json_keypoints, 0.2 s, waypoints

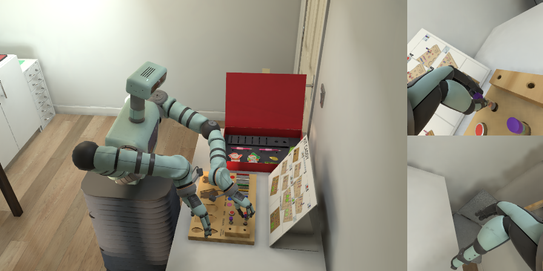R 400 -473 299, 0 0 -100, 64 -77 0, 81, tips 13 -10 103, 18 89 104, 3 90 105. L 543 -226 73, 18 -7 -98, -90 39 -20, 9, tips 13 -27 104, 18 -47 105, 4 -48 105. Base. Camera 562 -1288 1266, -13 80 -59, 99 14 -4
{"right": {"points": [400.3, -473.0, 418.9, 368.2, -434.4, 298.9, 432.3, -511.9, 299.0], "thumb": [12.6, -10.3, 103.3], "index": [17.8, 89.0, 104.3], "middle": [3.4, 89.6, 105.3]}, "left": {"points": [521.0, -216.9, 190.6, 529.9, -220.2, 70.1, 555.6, -231.4, 75.7], "thumb": [13.3, -26.7, 104.3], "index": [17.9, -47.3, 105.4], "middle": [3.7, -48.4, 105.4]}, "base": [0.0, 0.0, 0.000]}

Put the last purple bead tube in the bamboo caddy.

{"right": {"points": [400.2, -472.8, 419.2, 367.7, -434.1, 299.3, 432.6, -510.9, 299.1]}, "left": {"points": [520.8, -216.8, 186.8, 533.1, -221.9, 67.1, 551.1, -229.7, 71.0], "thumb": [13.2, -35.8, 102.3], "index": [17.7, -41.8, 103.4], "middle": [3.9, -44.7, 104.0]}, "base": [0.0, -0.2, 0.000]}
